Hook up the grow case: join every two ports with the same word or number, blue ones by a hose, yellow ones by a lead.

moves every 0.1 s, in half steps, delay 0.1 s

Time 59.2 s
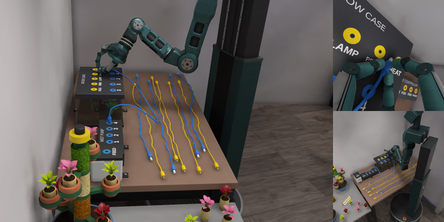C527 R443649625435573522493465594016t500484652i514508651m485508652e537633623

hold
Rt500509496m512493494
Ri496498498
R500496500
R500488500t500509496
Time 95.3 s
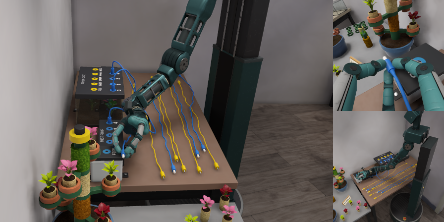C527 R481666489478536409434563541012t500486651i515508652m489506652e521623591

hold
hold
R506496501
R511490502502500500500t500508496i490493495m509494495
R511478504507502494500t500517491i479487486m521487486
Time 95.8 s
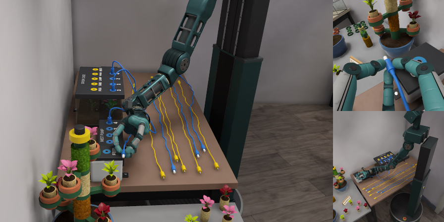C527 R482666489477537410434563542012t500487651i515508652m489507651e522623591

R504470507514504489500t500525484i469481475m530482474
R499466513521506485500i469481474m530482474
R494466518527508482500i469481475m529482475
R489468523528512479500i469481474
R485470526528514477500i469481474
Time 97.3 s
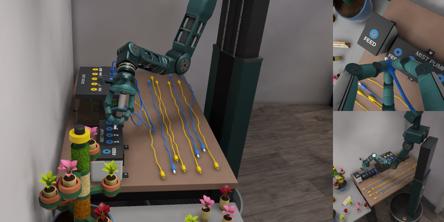C527 R472652515488592462488537592007t500490650i513508651m491505650e523626596

R479512552529522483500
R480516550529520485500
R482522547531520485500
R483522545531522485500i469481474
R483524543532522487500i469481474
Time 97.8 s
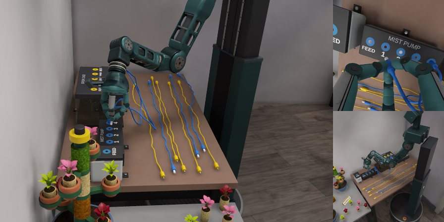C527 R467656529498599489510511599007t500490650i513508651m491505650e518623594

R484526540530520489500i469481474
R486526538532520489500i469481474
R489526533533520491500i469481474
R490526527533518491500i469481474
R491526525533516491500i469481474
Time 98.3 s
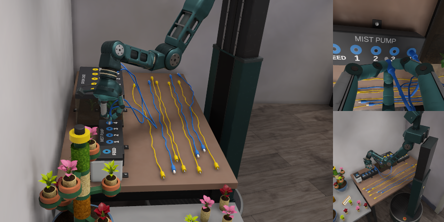C527 R464663539508598517528481594007t500490650i513508651m491505650e513618589

R491524516527514494500i469480474
R496520511520510496500i469480474
R499512504510504498500i469480474
Ri469480474
Ri469480474
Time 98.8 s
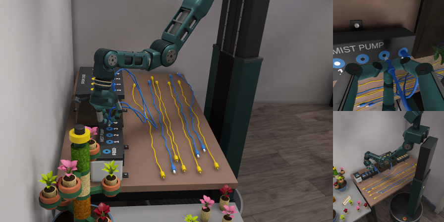C527 R463668543516593533535463586007t500490650i513508651m491505650e508613584

R500498502500500500500i469480474
Ri469480474
R500502500i469480474
R498506498500502498500i469480474
R495510497497502497500i469480474
R498510498i469480474
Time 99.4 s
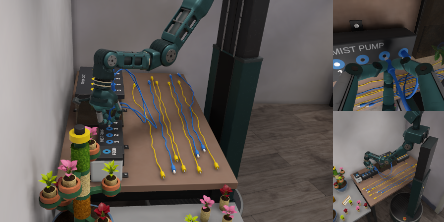C527 R463668543517593533535463586007t500490650i513508651m491505650e508613584

R502508502i469480474
R507506503i469480474
R504508501i469480474
R502512500i469480474
R500516500i469480474
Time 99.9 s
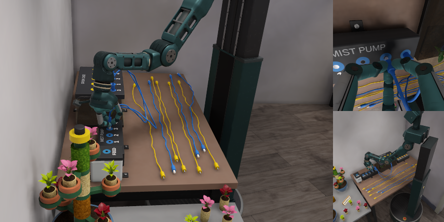C527 R463670543517593532535464586007t500490650i513508651m491505650e508613584

R498514500i469480474
Ri469480475
Ri469480475
Ri469480475
Ri469480475
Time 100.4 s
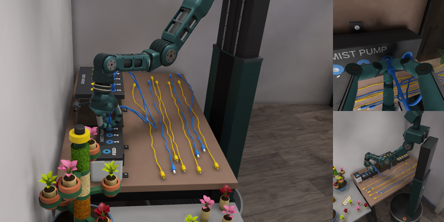C527 R463672543517593532535464586007t500490649i513508651m491505650e508613584

R500504502i469480475
R500502502i469480475
R500500500t500516491i477485484m521487485
Rt500505497i493495496m507496496
Rt500499500i501500500m499500500
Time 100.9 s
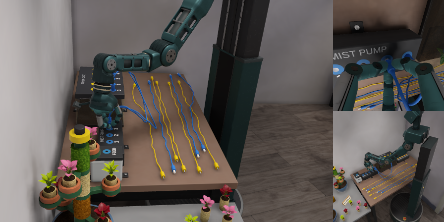C527 R463672543517593532535464586007t500490650i513508651m491505650e508613584

Rt500499500
Rt500499500i501501500m499501500
Rt500498500i501501500m499501500
Rt500493500i505503500m493504500
Rt500489501i506504500m490506500
Rt500491502i505503501m492505502
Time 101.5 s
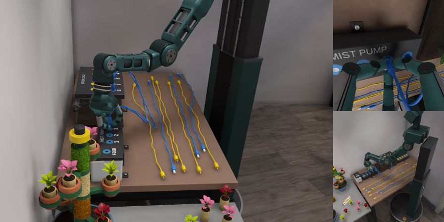C527 R463672543517593532535464586016t500485650i517510652m487507651e508613584

Ri502501501
R500498500t500498501
R498498502493500504500
R499496506484500510500
R502496508480500511500
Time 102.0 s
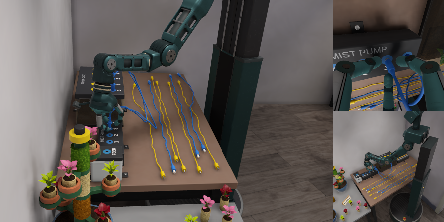C527 R463672543516594530536466587032t500476652i521512653m479512653e509614585

R501496506482500510500
R499498504489500507500
hold
hold
hold
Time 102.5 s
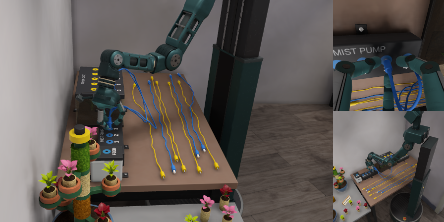C527 R462671544510598518537479590032t500476652i521512653m479512653e514620591

hold
R502500500t500502501i497498500m503498500
Rt500504501i495497500m505497500
Rt500505500
R500500500t500506500i495497500m505497500
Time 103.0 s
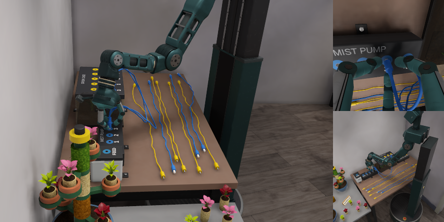C527 R463671544510598519537479590027t500478653i519511653m481511653e514620591

Rt500506500i495497500m505497500
Rt500505500i495497500m505497500
Rt500506500i495497500m505497500
Rt500504500i495497500m505497500
Rt500506497i492495496m508495496
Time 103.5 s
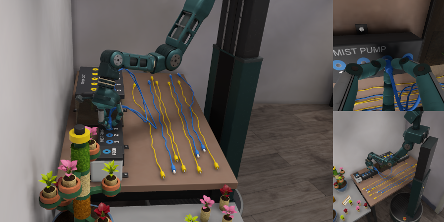C527 R463671544510598519537479590011t500486653i513507653m488507654e514620591

Rt500518489i477487483m523487483
Rt500529480i465480468m535480468
Rt500532477i463478463m537478463
Rt500531478i463479464m537479464
Ri463479465m536479465
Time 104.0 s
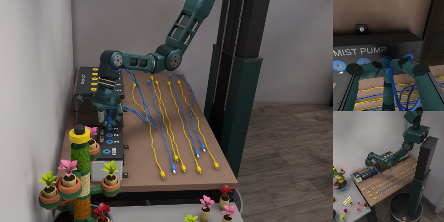C527 R463672544510598519537479590007t500489652i511506652m490506652e514620591

R500500502t500530479
R500506502
R503512503498500500500
R503518503
R503524503
R503530503
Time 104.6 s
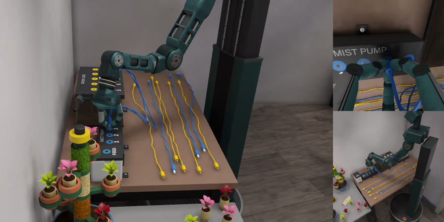C527 R463672544509598517538481591007t500489652i511506652m490506652e514620592

R503534505
R505534505
hold
R503512503
R500498502
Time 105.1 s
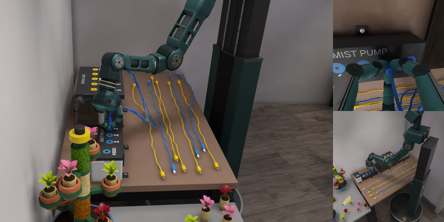C527 R463674544508598517538481591006t500489651i511506652m490506651e514620592

R500496500
hold
R500496502t500527482i466480470m533481470
Rt500522486i471483477m528484477
Rt500517491i478487485m521488485
